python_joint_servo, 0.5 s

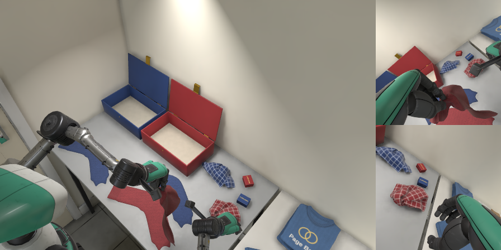R joints 67 76 -58 113 57 -69 49, 531 -340 156, 0 0 -100, 99 -17 0, 40, tips 15 19 124, 21 74 125, 4 74 125, -13 74 122, -28 77 109. L joints 125 1 -83 90 79 -99 90, 428 -137 356, 1 1 -100, -100 -4 -1, 0, tips 15 -37 125, 22 -52 126, 1 -50 126, -12 -47 122, -28 -49 109. Torso joints 229. Base. Camera 116 -561 1205, 50 47 -73, 67 -74 -1
right.servo_j([1.166, 1.327, -1.006, 1.972, 0.999, -1.197, 0.850])
right.gripper.move(0.040)
right.move_thumb(0.015, 0.019, 0.124)
right.move_index(0.021, 0.074, 0.125)
right.move_middle(0.004, 0.074, 0.125)
right.move_ring(-0.013, 0.074, 0.122)
right.move_little(-0.028, 0.077, 0.109)
left.servo_j([2.183, 0.016, -1.453, 1.578, 1.386, -1.721, 1.569])
left.gripper.move(0.000)
left.move_thumb(0.015, -0.037, 0.125)
left.move_index(0.022, -0.052, 0.126)
left.move_middle(0.001, -0.050, 0.126)
left.move_ring(-0.012, -0.047, 0.122)
left.move_little(-0.028, -0.049, 0.109)
torso.move(0.229)
base.move(0.000, 0.000, 0.000)

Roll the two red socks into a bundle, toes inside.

right.servo_j([1.165, 1.326, -1.006, 1.972, 0.998, -1.197, 0.850])
right.move_thumb(0.015, 0.018, 0.124)
right.move_index(0.021, 0.075, 0.125)
right.move_middle(0.004, 0.075, 0.125)
right.move_ring(-0.012, 0.075, 0.122)
left.servo_j([2.146, 0.038, -1.483, 1.645, 1.357, -1.706, 1.623])
left.move_thumb(0.019, -0.074, 0.107)
left.move_index(0.019, -0.031, 0.116)
left.move_middle(0.004, -0.040, 0.120)
left.move_little(-0.028, -0.050, 0.109)
